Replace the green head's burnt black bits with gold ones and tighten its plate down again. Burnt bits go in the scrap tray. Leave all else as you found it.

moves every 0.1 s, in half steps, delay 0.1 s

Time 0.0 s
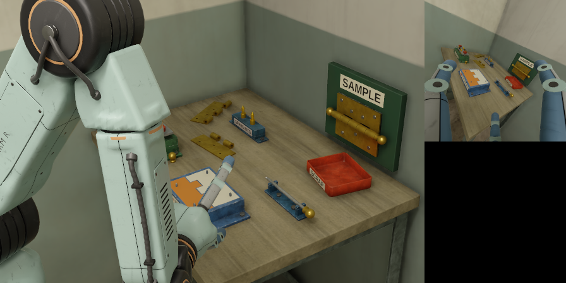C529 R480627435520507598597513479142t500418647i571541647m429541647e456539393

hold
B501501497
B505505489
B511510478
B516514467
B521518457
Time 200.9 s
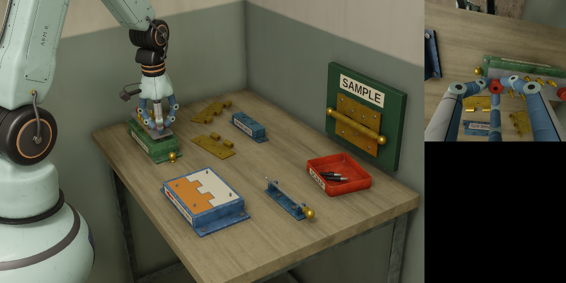C529 R450658562500600500498500600021t500483646i517509646m484510646e419531514

R500496500500608500500
R502496501500606500500
R502496501498608499500
R502494501498600499500
R502494501500562500500i485495493m510492494
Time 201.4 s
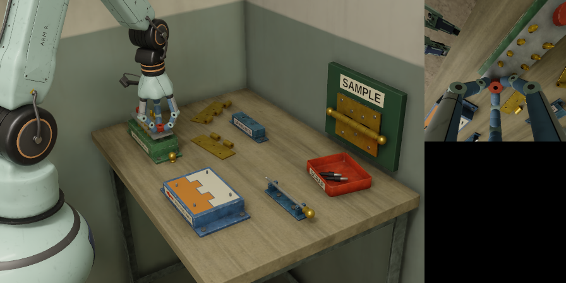C529 R450658562500600500585500553022t500482647i518508646m484510646e418531513

hold
hold
hold
R500500500500500500500
hold
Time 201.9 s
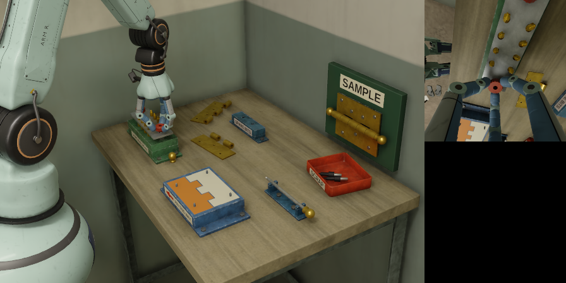C529 R450658562500600500596500528022t500482647i517509646m483509646e418531513

hold
Rt500511495i487494494
R500500500
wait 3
R501496498500494500500t500508497i491495496m508495496
R501494498500488500500t500502499i497499499m502498499
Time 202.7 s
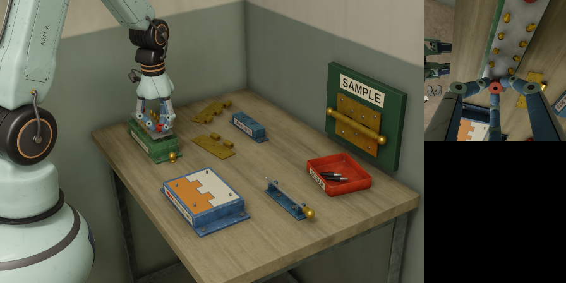C529 R450658562500600500596500528021t500482647i517509646m483509646e418531514

R502500496500486500500t500499500i501501500m499501500
R501506494500486500500t500497500i503502500m497502500
R500506496t500494500i504502500m495503500
R499504497500498500500t500492499i505504499m495503500
Ri505503499
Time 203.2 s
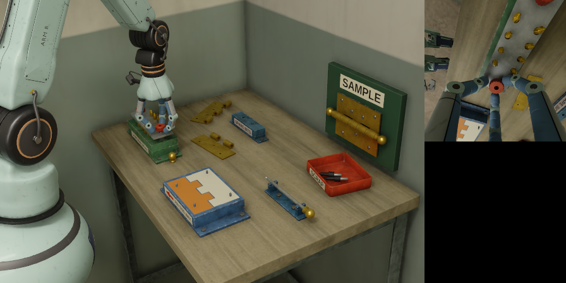C529 R450658562500600500593500538031t500477647i521512647m479511646e419531514

R500500500t500498500i502502500
hold
hold
R499498493
R501494483
R514496476
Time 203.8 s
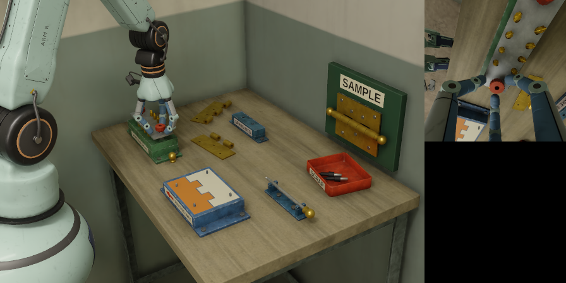C529 R450658561500600500593500538038t500473647i524514647m477513646e418531513

R527498471i498499500m500501501
R519500465i494497499
R499500460i493496498
R478500467
R462500482i497496499
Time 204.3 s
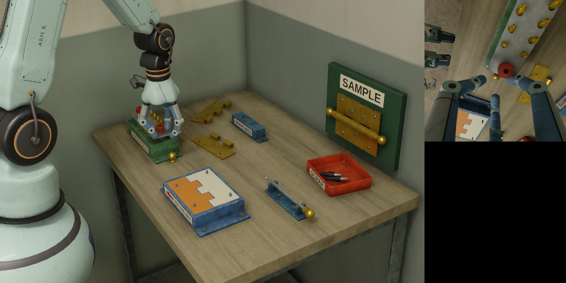C529 R453658553500600500593500538039t500473647i524515647m477514647e418530509

R456500503i500496499
R460502523
R480502537i505499501
R501502540i506500502
R523502531i505502502
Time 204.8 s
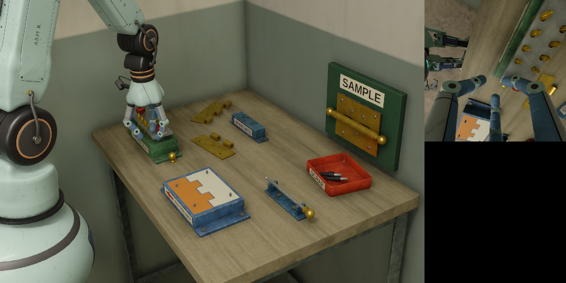C529 R444658555500600500593500538035t500473647i520510645m477514647e415529509

R538502518
R543500498i503504501
R540502477i497507501
R523502462
R501500456i492501499
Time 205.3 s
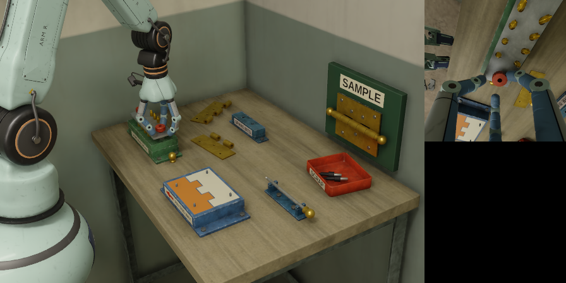C529 R453658558500600500593500538043t500473647i531514648m477514647e419531511

R476500466i493498498
R460500481i494497498
R457500502i496496499
R461502521i501497500
R478502536i505499502
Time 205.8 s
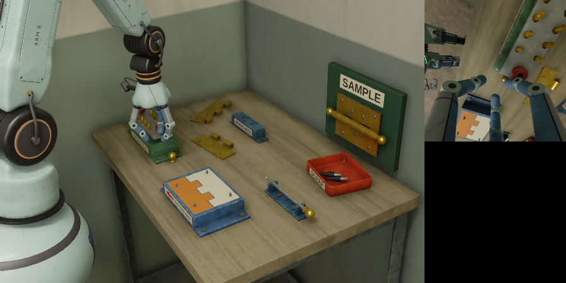C529 R447658551500600500593500537035t500473647i516516645m477514647e415528507

R500502542i508500502
R523502535i510501503
R540504519i509505503
R545502499i507506503
R541502480i501506501
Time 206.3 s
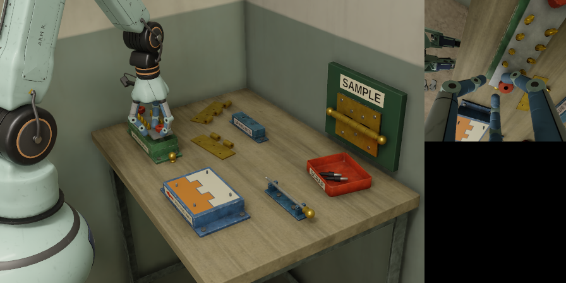C529 R448658559500600500592500538039t500473647i528507646m477514647e417530512

R524502465i496503500
R502502459i492501499
R479502465i490500499
R461500479i491497498
R455500501i494495498
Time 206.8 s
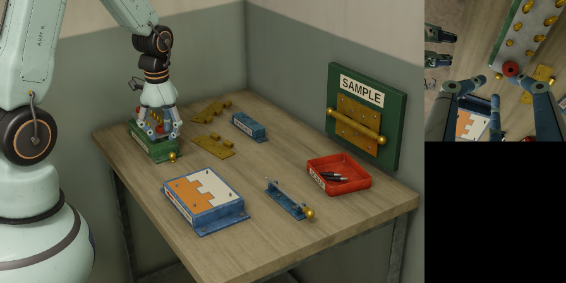C529 R452658551500600500593500537041t500473647i526520648m477514647e418529508

R461502521i500493499
R478502536
R500502542i506499502
R524502534i507501503
R540502519i507504503
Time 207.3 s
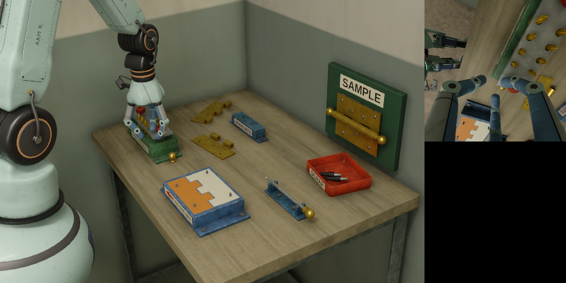C529 R445658557500600500593500538033t500473647i518509644m477514647e416529510

R543500498i505506502
R539502479i498509501
R524502463i493506500
R503502457i492502499
R478500467i492499498
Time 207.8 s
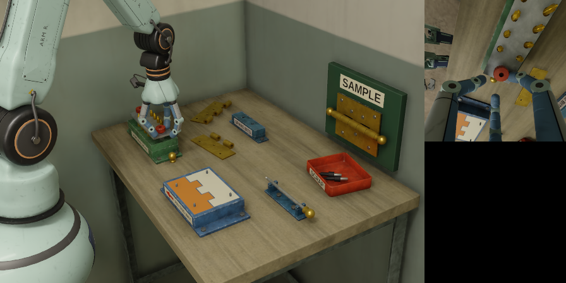C529 R454659555500600500593500538043t500473647i530517648m477514647e419531511

R462500482i494498498
R457500502i495496499
R459500520i501493500
R476502535i506494502
R496502540i509496502
